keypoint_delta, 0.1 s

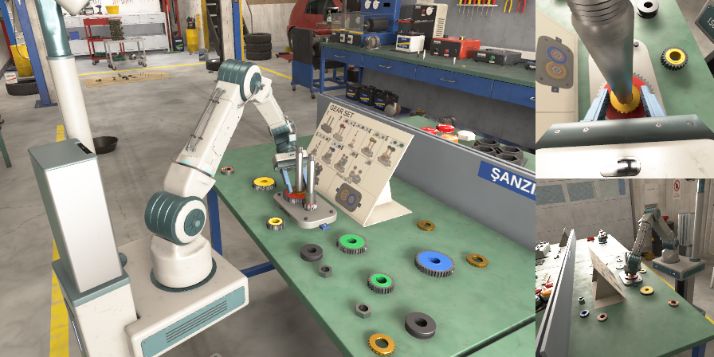R 88 581 1147, 24 71 -66, -94 0 -34, 51. Base. Camera 644, -1 43 90, 100 2 0

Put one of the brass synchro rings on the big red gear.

R499499500513500504486500495 B500500500
